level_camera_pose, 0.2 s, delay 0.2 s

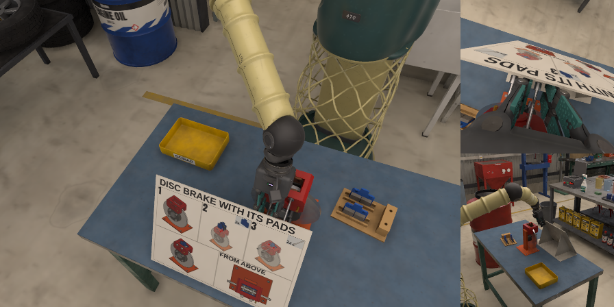R 49 745 360, -14 94 -31, -92 0 40, 24. Base. Camera 976, -5 80 59, 100 6 0
R512686340486594469408500540024 B500500500

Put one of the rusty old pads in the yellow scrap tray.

R513679343486594470409500541024
